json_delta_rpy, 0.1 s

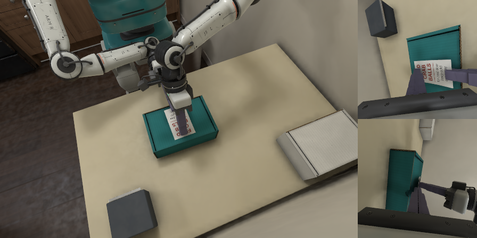R 480 27 895, 97 1 -24, 24 0 97, 0. L 575 27 895, 42 -5 -90, -91 -1 -42, 0. Camera 806 -37 1471, -43 10 -90, 33 94 -5

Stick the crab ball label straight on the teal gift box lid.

{"right": {"position": {"x": -0.2, "y": 0.1, "z": 0.9}, "grip": 0.12}, "left": {"position": {"x": -0.1, "y": -0.2, "z": -0.9}}}
